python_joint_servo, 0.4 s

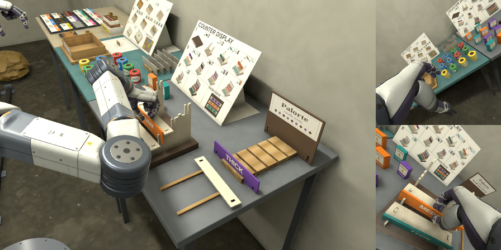R joints 58 64 -59 128 40 -89 75, 512 -285 115, 7 -2 -100, 94 -33 7, 16, tips 14 32 124, 23 63 126, 6 62 125, -10 41 59, -22 40 53. L joints 97 92 -76 114 97 -62 2, 482 395 273, 16 -7 -98, -91 37 -18, 76, tips 15 -1 125, 24 -92 125, 6 -92 125, -10 -40 66, -21 -39 59. Torso joints 651. Base. Camera -48 -876 664, 65 48 -59, 60 -80 0
right.servo_j([1.005, 1.114, -1.024, 2.227, 0.697, -1.560, 1.317])
right.gripper.move(0.016)
right.move_thumb(0.014, 0.032, 0.124)
right.move_index(0.023, 0.063, 0.126)
right.move_middle(0.006, 0.062, 0.125)
right.move_ring(-0.010, 0.041, 0.059)
right.move_little(-0.022, 0.040, 0.053)
left.servo_j([1.699, 1.603, -1.328, 1.996, 1.697, -1.085, 0.041])
left.gripper.move(0.076)
left.move_thumb(0.015, -0.001, 0.125)
left.move_index(0.024, -0.092, 0.125)
left.move_middle(0.006, -0.092, 0.125)
left.move_ring(-0.010, -0.040, 0.066)
left.move_little(-0.021, -0.039, 0.059)
torso.move(0.651)
base.move(0.000, 0.000, 0.000)

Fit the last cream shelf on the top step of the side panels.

right.servo_j([1.027, 1.141, -0.994, 2.245, 0.744, -1.582, 1.305])
right.gripper.move(0.015)
right.move_thumb(0.014, 0.032, 0.125)
right.move_index(0.023, 0.061, 0.125)
right.move_ring(-0.010, 0.040, 0.065)
right.move_little(-0.022, 0.040, 0.059)
left.servo_j([1.699, 1.603, -1.328, 1.998, 1.697, -1.086, 0.042])
left.move_thumb(0.015, -0.001, 0.124)
left.move_index(0.024, -0.093, 0.125)
left.move_middle(0.006, -0.093, 0.125)
